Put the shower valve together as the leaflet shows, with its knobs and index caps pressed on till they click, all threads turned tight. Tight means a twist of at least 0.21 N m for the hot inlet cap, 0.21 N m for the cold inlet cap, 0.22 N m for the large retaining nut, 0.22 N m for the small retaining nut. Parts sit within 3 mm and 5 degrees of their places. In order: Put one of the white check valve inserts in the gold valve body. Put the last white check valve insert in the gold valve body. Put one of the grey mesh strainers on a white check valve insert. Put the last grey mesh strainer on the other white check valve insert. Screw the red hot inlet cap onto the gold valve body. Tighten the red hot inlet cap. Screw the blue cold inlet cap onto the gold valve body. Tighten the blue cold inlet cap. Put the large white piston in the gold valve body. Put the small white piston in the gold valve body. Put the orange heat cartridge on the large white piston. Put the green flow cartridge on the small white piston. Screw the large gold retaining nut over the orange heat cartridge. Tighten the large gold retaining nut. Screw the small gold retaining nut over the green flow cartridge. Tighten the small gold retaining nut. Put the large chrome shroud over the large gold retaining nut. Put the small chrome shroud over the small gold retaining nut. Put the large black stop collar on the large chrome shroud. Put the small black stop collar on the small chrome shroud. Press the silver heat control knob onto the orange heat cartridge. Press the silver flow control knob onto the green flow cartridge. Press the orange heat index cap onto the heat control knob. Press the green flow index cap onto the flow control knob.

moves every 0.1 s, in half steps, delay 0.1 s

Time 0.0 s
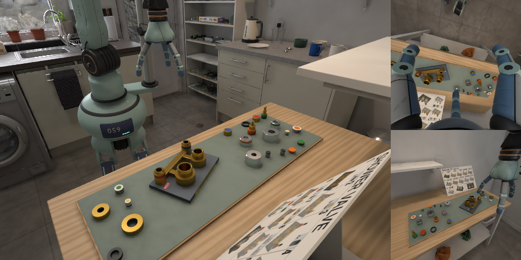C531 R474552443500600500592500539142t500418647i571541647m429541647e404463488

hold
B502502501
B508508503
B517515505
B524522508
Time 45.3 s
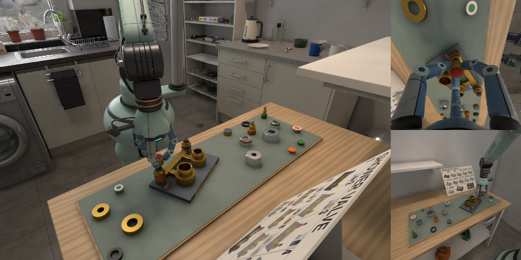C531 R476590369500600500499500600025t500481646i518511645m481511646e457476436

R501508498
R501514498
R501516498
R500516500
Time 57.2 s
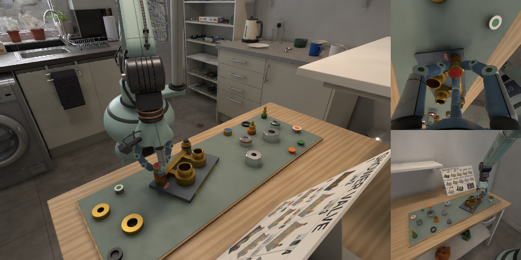C531 R476597369500600500455500589027t500478647i518511646m481511646e458478433

Rt500498500i502501500m498501500
Rt500496500i504502500m497502500
Rt500495500i505504500m495503500
Rt500495500i505503500
hold
Rt500499500
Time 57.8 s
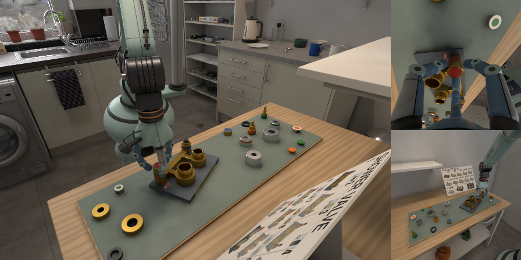C531 R476597369500600500455500589037t500473647i523513647m477513646e458478433

R500500500500474500500
R500500500500426500500
R500500500500392500500
R500500500500384500500
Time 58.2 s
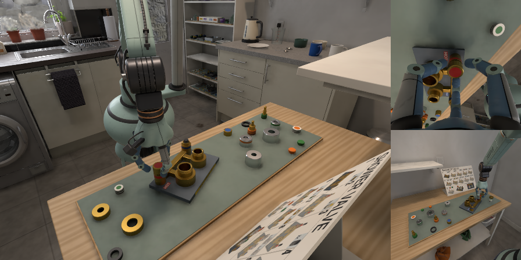C531 R476597369500600500433500575040t500472647i524514646m475514647e458478433

R500500500501382498500
R500500500501382498500
R500500500498384499500
R500500500498384499500
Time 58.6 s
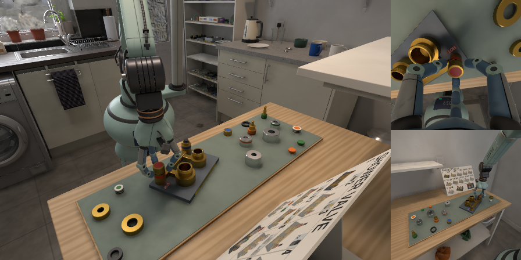C531 R476597369500600500400500495040t500472647i524514646m475514647e458478433

R500500500500382500500
R500500500500382500500
R500500500500382500500
R500498500500384500500
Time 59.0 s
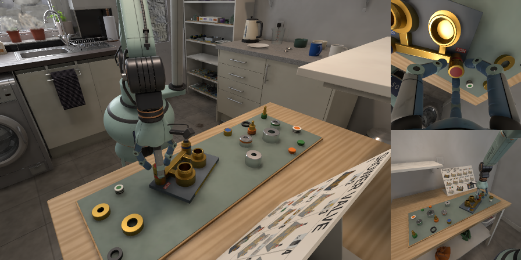C531 R476597369500600499441500419040t500472647i524514646m475514647e458478433

R500500500500382500500
R500500500500382500500
R500500500502382501500
R500500500502384501500
